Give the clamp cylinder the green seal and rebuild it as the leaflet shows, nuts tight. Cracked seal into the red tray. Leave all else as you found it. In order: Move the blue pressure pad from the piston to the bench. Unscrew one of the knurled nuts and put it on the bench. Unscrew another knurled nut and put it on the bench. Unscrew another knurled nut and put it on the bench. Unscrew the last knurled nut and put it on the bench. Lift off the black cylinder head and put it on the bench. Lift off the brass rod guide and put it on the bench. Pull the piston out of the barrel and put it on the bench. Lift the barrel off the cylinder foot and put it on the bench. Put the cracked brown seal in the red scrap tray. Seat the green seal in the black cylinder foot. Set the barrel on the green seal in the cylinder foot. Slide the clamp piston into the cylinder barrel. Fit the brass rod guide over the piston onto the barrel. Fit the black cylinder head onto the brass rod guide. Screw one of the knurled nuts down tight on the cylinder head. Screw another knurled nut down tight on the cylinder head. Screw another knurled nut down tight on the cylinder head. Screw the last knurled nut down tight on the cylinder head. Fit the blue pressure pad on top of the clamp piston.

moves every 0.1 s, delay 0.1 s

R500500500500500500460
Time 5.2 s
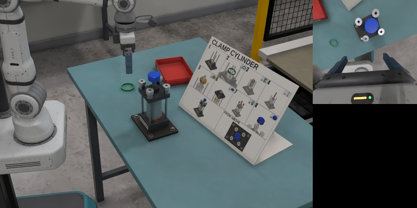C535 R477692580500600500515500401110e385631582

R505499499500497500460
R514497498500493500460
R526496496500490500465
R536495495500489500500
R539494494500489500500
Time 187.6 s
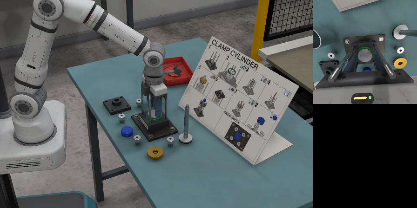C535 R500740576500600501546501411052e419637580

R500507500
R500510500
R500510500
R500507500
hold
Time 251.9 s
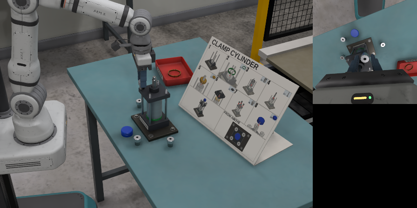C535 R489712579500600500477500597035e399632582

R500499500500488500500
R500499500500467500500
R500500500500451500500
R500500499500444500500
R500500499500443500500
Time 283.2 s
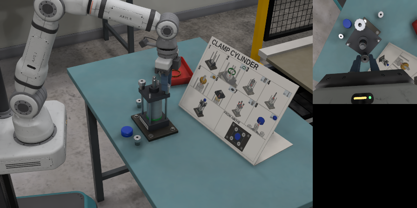C535 R511712573500600500544500590025e420637579

R500500500500562500500
R500500500500563500500
R500500500500563500500
R500500500500564500500
R500500500500564500500
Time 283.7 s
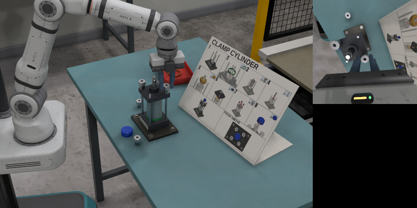C535 R511712573500600500600500503025e420637579

R500500500500564500500
R500500500499563500500
R500500500499563500500
R500500500500564500500
R500500500500564500500
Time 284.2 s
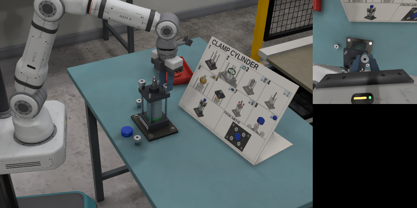C535 R511712573500600500537500407025e420637579

R500500500500563500500
R500500500500563500500
R500500500500564500500
R500500500499564500500
R500500500500563500500
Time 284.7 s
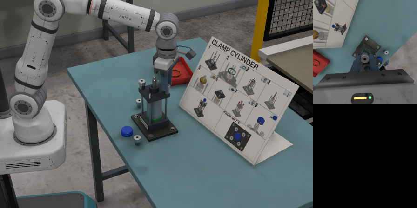C535 R511712573500600500442500418025e420637579

R500500500500563500500
R500500500500564500500
R500500500500564500500
R500500500500564500500
R500500500500563500500
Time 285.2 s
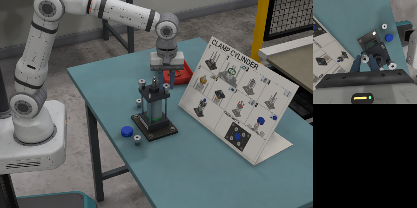C535 R511712572500600500403500526025e420637579

R500500500500563500500
R500500500500564500500
R500500500500564500500
R500500500500550500500
R500500500500527500500
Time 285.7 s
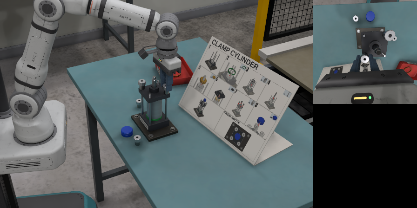C535 R511712573500600500468500595025e420637579

hold
hold
hold
R500500500500500500510
hold
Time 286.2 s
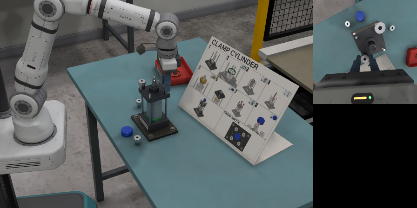C535 R511712573500600500482500598025e420637579

hold
hold
R500500500500488500500
R500500500500467500500
R500500500500450500500
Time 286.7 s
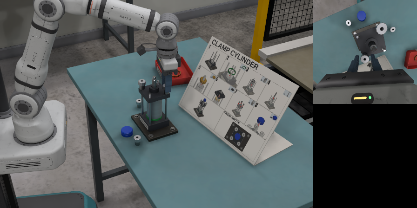C535 R511712573500600500455500589035e420637579

R500499500500444500500
R500499500500444500500
R500500500500444500500
R500500500500444500500
R500500500500444501500
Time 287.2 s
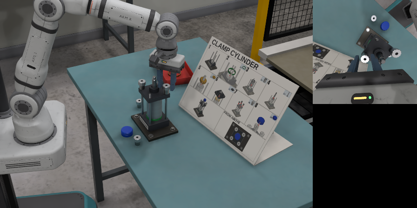C535 R511712573500600500401500512035e420637579

R500499500500443501500
R500500500500443500500
R500500500500444500500
R499500500500444500500
R500500500500444500500
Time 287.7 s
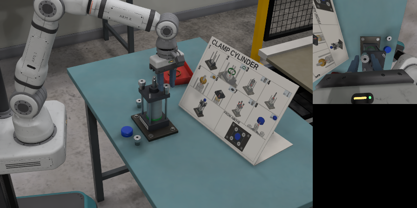C535 R511712573500600500435500424035e420637579

R500500500500444500500
R500499500500455500478
R500500500500476500500
hold
hold
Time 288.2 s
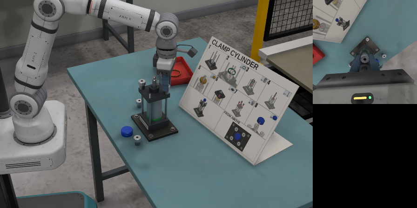C535 R511712573501600500481500402026e420637579

hold
hold
R500500500500512500500
R500500500500532500500
R500500500500549500500
R500500500500556500500
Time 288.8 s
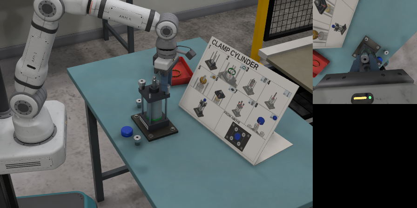C535 R511712572500600500445500416026e420637579

R500500500500557500500
R500500500500556500500
R500500500500556500500
R500500500500557500500
R500500500500557500500
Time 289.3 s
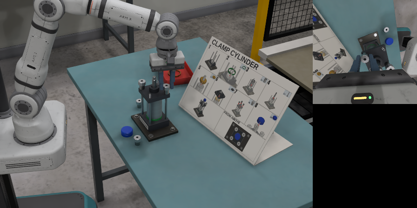C535 R511712572500600500400500509026e420637579

R500500500500557500500
R500500500500557500500
R500500500500557500500
R500500500500557500500
R500500500500557500500
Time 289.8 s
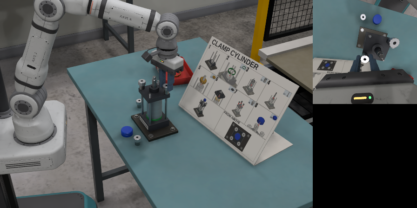C535 R511712573500600500444500583026e420637579

R500500500500545500500
R500500500500525500500
hold
hold
hold
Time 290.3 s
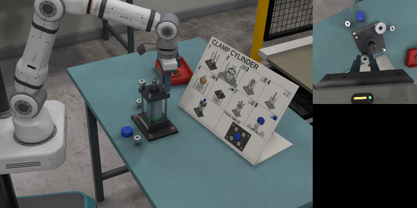C535 R511712573500600500481500598026e420637579

R500500500500501500510
hold
hold
hold
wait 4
R500487500500497500500
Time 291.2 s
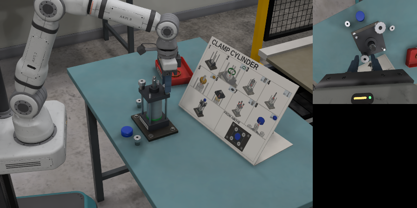C535 R511712573500600500481500598036e420637579

R499473499500490500500
R492460493500472500500
R484456485500453500500
R474460476500442500500
R467471470500440500500
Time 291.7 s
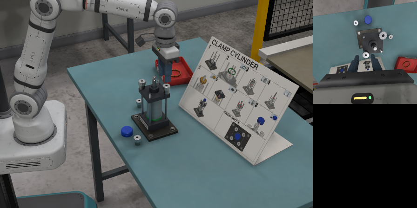C535 R505694567500600500431500573036e413635578

R464492467500440500500
R465511467500439500500
R471532472500439501500
R478544479500439501500
R485552486500440501500
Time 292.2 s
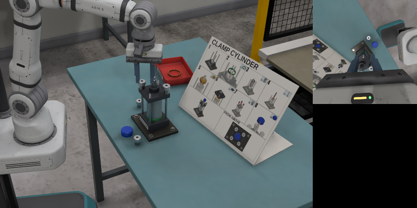C535 R490702552500600500403500476036e402632577

R489554490500440500500
R493555494500440500500
R495555496500439500500
R497551497500439500500
R498546498500440499500
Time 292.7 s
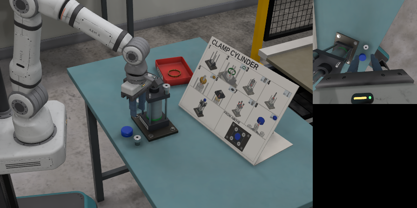C535 R486727549499600501463500407036e406633575

R499539499500440499500
R499532500500443500500
R500518500499463500500
R500506500499485500500
R500499500500497499500
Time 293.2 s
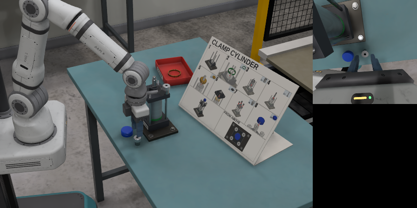C535 R486743549500600500545500411036e412635573

hold
R500500500
hold
R499505500
R499514500
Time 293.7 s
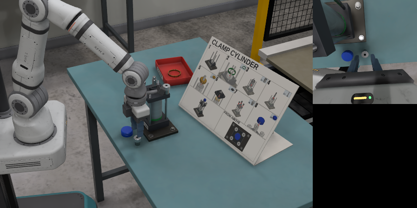C535 R486743549500600500546500411036e412635573

R499520500500501501500
R500520500
R500514500
hold
R500501500
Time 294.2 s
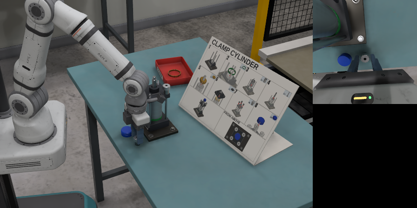C535 R486751549499600500545500411036e416636572

hold
R500500500500500500478
R500500500
hold
hold
hold
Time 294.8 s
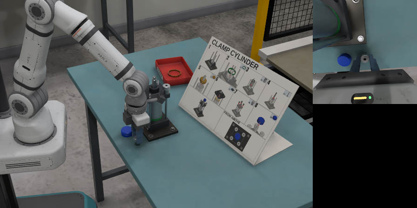C535 R486751549499600500545501411025e416636572

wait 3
R500488500
R500474500500496500500
R501459501500478499500
R502451502500458500500
R503447505500447500500
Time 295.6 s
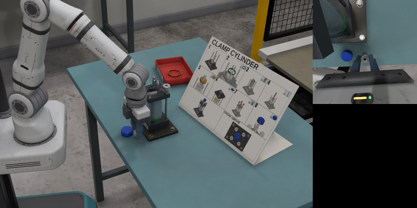C535 R486739549500600500562500421025e409634574

R505447508500445500500
R508449513500444500500
R511450516500444500500
R514455521500444500500
R516460523500444500500
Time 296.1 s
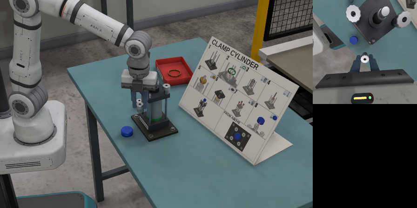C535 R490713555500600500600500506025e403632578

R516471523500444500500
R515483521500445500500
R510499515501450500500
R506510509501457500500
R502511503500474500500
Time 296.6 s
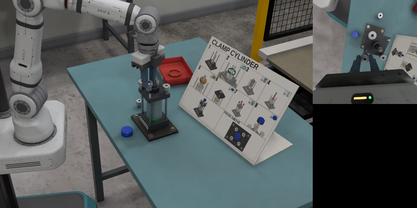C535 R496704565500600500555500584025e406633579

R500505501500490500500
hold
R500499499500500500500
hold
R500501500
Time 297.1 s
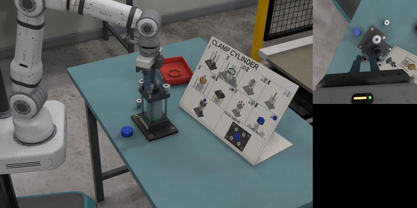C535 R497706565500600500540500591025e406633579

R500504500
R500507499
R500508499
R500508500500499500500
R500507500
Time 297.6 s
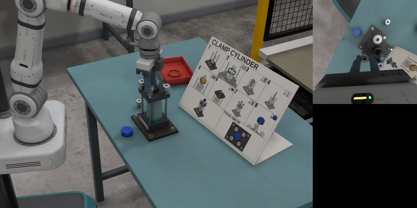C535 R497709565500600500541500591025e407633579

R500506500
R500503500
hold
hold
R501501500500525500500
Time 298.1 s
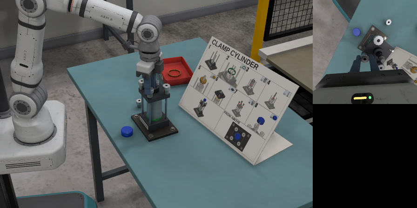C535 R497711565500600500540500592025e407633579

R501501500500550500500
R501501500500563500500
R501501500500564500500
R501501500500564500500
R501501500500564500500
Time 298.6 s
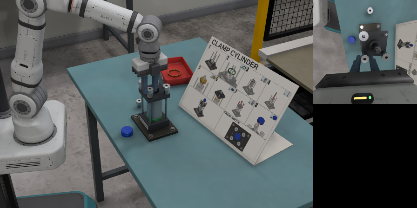C535 R497711565500600500598500518025e407633579

R501501500500564500500
R501501500500564500500
R501501500500564500500
R501501500500564500500
R501501500500565500500
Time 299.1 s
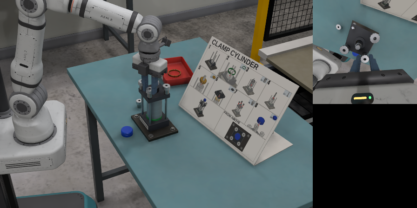C535 R497711565500600500561500420025e407633579

R501501500500565500500
R501501500500564500500
R501501500500564500500
R501501500500564500500
R501501500500564500500
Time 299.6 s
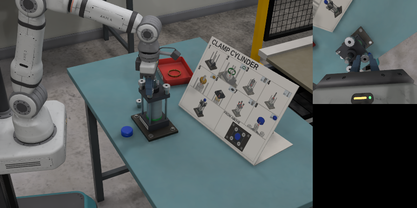C535 R497711565500600500466500406025e407633579

R501501500500564500500
R501501499500564500500
R501501499500564500500
R501501499500565500500
R501501499500565500500
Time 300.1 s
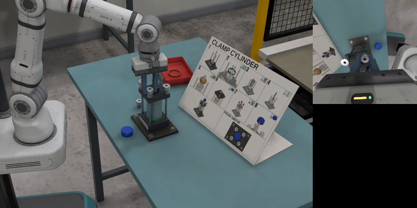C535 R497711565500600500400500500025e407633579

R501501499500564500500
R501501499500564500500
R501501500500564500500
R501501500500564500500
R501501500500560500500
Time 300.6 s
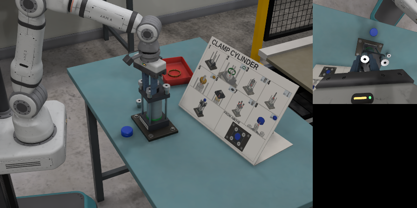C535 R497711565500600500455500589025e407633579

R501501500500540500500
R501501500500517500500
R501501500500504500500
hold
hold
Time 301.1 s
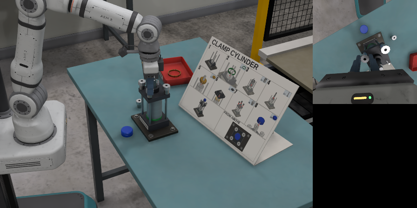C535 R497711565500600500489500599025e407633579

R501501500500500500510
hold
hold
hold
R499499500500487500500
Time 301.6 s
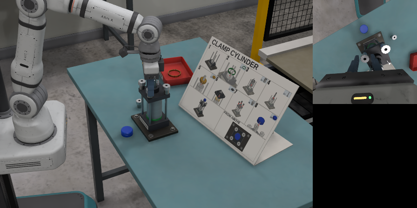C535 R497711565500600500489500599035e407633579

R500500499500463500500
R500500500500445500500
R500500500500438500500
R499499500500437500500
R500499500500436500500
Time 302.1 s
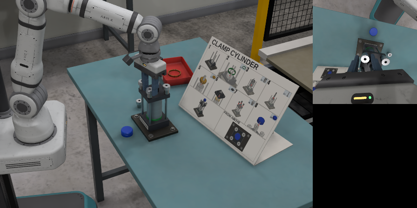C535 R497711565500600500417501556035e407633579

R500500500501436500500
R500500500500436501500
R499500500500437500500
R500499500500437500500
R500500500500437500500
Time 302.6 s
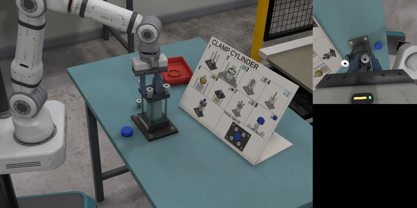C535 R497711565500600500419500441035e407633579

R500500500500436500500
R500500500500436500500
R500499500500437500500
R500500500500437500500
R500500500500436500500
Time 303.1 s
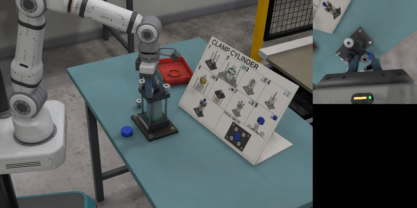C535 R497711565500600500505500400035e407633579

R499500500500436500500
R500499500500437500500
R500499500500437500500
R500500500500437500500
R500500499499436500500
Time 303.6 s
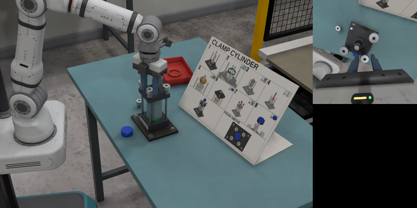C535 R497711565500600500596500471035e407633578

R500500500500436500500
R500499500500437500500
R500500500500437500500
R500500500500436500500
R500500500500436500500
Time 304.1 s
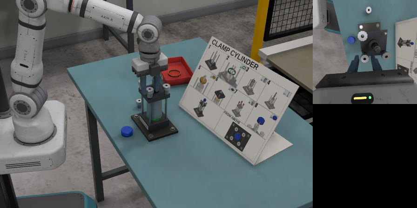C535 R497711565500600500576500565035e407633579

R500499500500450500478
R500499500500474500500
hold
hold
R500500500500500500500
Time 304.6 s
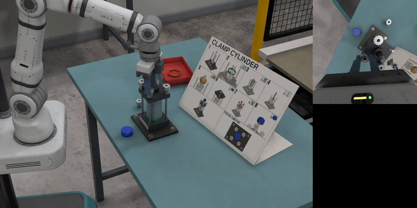C535 R497711565500600500540501592025e407633579

hold
R500500500500513500500
R500500500500537500500
R500500500500556500500
R500500500500562499500
R500500500500563499500
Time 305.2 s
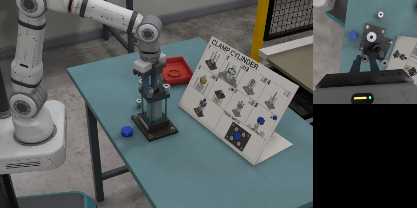C535 R497711565500600500587500549025e407633579

R500501500500564500500
R500501500500564500500
R500501500500563500500
R500501500500563500500
R500501500500564500500
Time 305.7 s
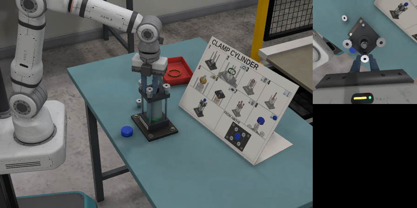C535 R496711565500600500583500444025e407633579

R500501500500564500500
R501501500500564500500
R501501500500563500500
R501501500500563500500
R501501499499563500500
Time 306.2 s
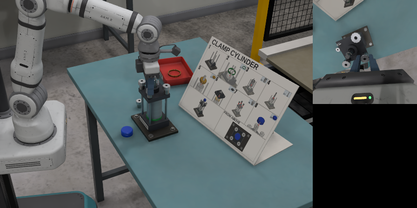C535 R496711565500600500487500401025e407633579

R501501499499564500500
R501501499500564500500
R501501499500564500500
R500501499500563500500
R500501499500563500500
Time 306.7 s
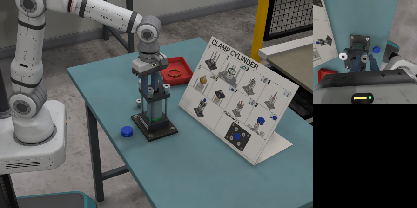C535 R497711565500600500405500468025e407633579

R500501499500564500500
R500501499500564500500
R500501499500563500500
R500501499500563500500
R500501499500564500500
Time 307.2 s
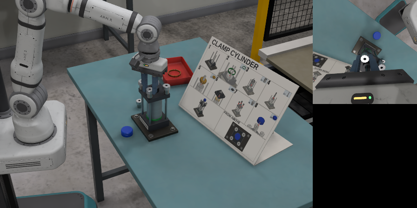C535 R497711565501600500421500562025e407633579

R500501499500564501500
R500501499500550500500
R500501499500527500500
hold
hold
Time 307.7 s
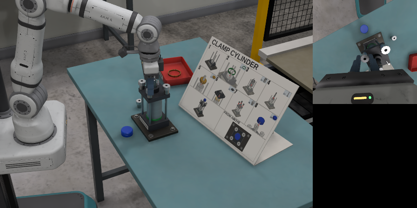C535 R497711565500600500489500599025e407633579

hold
R500500499500499500510
hold
hold
hold
hold
